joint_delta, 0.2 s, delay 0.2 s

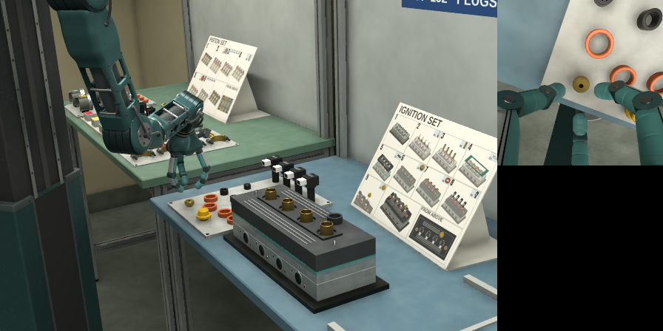R joints -88 12 84 30 -69 129, 47 418 65, 0 0 -100, 70 -72 0, 40, tips 0 -28 152, 24 14 153, -24 14 153. Torso joints 845. Base. Camera 909 -1139 715, -38 87 -33, 92 38 -6

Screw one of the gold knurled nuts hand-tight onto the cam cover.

R503502445513545469501t500500500i500500500m500500500 B500500500
